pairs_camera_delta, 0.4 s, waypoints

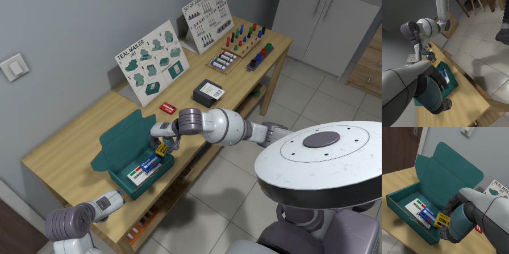R -119 86 1195, -3 62 78, -86 -41 29, 38, tips 21 29 153, 30 86 154, 6 88 154. L -282 285 975, -27 39 88, -68 57 -46, 30, tips 21 -33 153, 30 -83 154, 5 -83 154. Base. Camera 1920, 2 -62 -79

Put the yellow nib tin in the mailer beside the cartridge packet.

R: position x=-72 y=+66 z=-56 rotation rx=-0.3 ry=+6.1 rz=+7.8 grip=-14 thumb thumb_x=+2 thumb_y=+13 thumb_z=-2 index index_x=+0 index_y=-8 index_z=-2 middle middle_x=+0 middle_y=-4 middle_z=-1 | L: position x=+0 y=+0 z=+0 rotation rx=-0.1 ry=+0.3 rz=-0.2 thumb thumb_x=-1 thumb_y=+0 thumb_z=-1 index index_x=+0 index_y=-1 index_z=+0 middle middle_x=+1 middle_y=-1 middle_z=+0 | base forward=+0 left=+0 turn_left=+0.0
